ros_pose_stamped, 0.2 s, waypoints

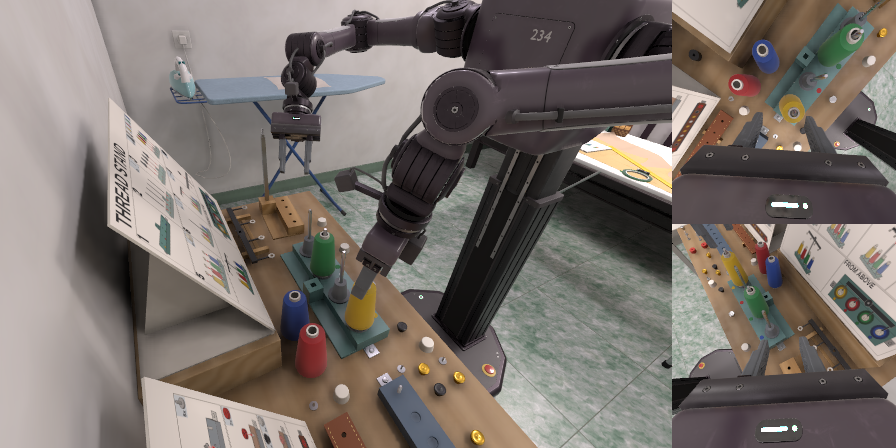R 513 -189 197, 31 59 -74, 89 -46 0, 43. L 527 149 171, 12 -18 -98, -84 -55 0, 60. Base. Camera 766 429 539, -42 -69 -60, -88 48 7
right_pose: {position: {x: 0.5128, y: -0.1891, z: 0.1968}, orientation: {x: -0.797, y: -0.487, z: -0.306, w: 0.185}}
right_gripper: {position: 0.0433}
left_pose: {position: {x: 0.5267, y: 0.1490, z: 0.1710}, orientation: {x: 0.874, y: -0.473, z: 0.097, w: 0.051}}
left_gripper: {position: 0.0600}
base: {forward: 0.0000, left: 0.0000, turn_left: 0.000}

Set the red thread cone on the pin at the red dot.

right_pose: {position: {x: 0.5135, y: -0.1895, z: 0.1964}, orientation: {x: -0.796, y: -0.489, z: -0.304, w: 0.186}}
left_pose: {position: {x: 0.5979, y: 0.1652, z: 0.1566}, orientation: {x: 0.892, y: -0.438, z: 0.098, w: 0.047}}
base: {forward: -0.0001, left: -0.0002, turn_left: 0.000}
